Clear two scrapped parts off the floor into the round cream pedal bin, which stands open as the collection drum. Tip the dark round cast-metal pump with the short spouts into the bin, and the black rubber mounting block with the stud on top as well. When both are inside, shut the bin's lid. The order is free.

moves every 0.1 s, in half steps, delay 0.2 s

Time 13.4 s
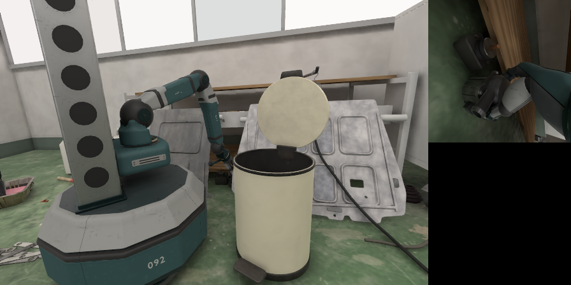C513 R525618535547588487514507599081t515499624i521595625m504595625e483484495

Rt500517501i500489501m500496500
Rt501531499i499480501m500491500
Rt502540496i499474500m500486499
Ri499474500
Rt503539495i499473499
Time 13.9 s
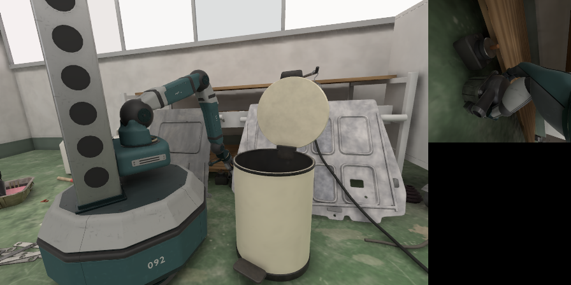C513 R525618535547588487514507599077t515502624i521595625m504593625e483484495

hold
hold
R496488502
R492474503
R489456506501498499500
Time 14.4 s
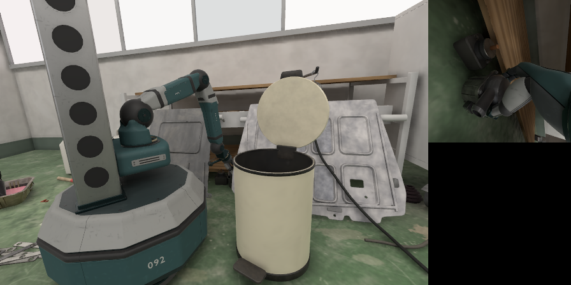C513 R525618535547588488514507599074t515503625i521594625m503590625e483484495

R486444506500498500500t500538494i499472499
R483426509501498501500
R481414509503500503500
R473404508503502506500
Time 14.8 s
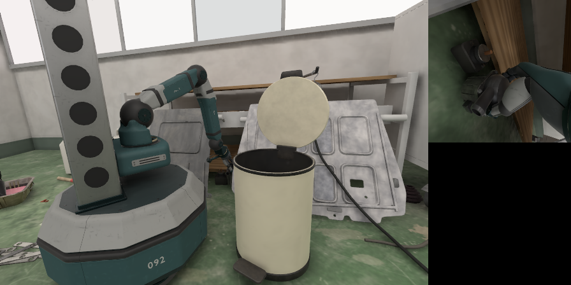C513 R523611536547588488513506599074t517504625i522595625m504590625e480477493

R465400506502502507500
R463402496500504508500
R465410485500506508500
R473418464499508510500
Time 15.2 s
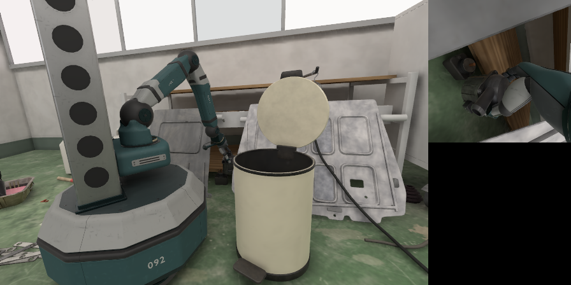C513 R517593538544589490513505599074t516504625i522595625m504590625e472461488

R479420449498512509500
R488424430498514509500
R498430417496516507500t500537495m501489499
R504438406496518507500
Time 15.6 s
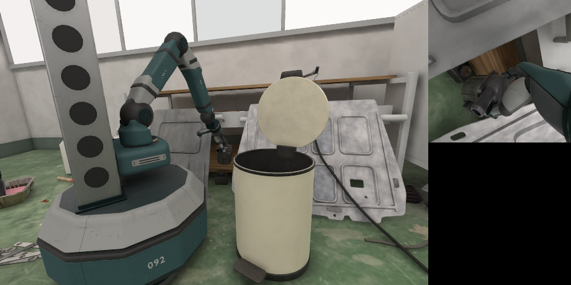C513 R511578532538592488517506598074t516504625i522595625m504590625e463447476

R507444401495520506500
R513450398493522507500
R515454397493524507500
R515456395495526509500
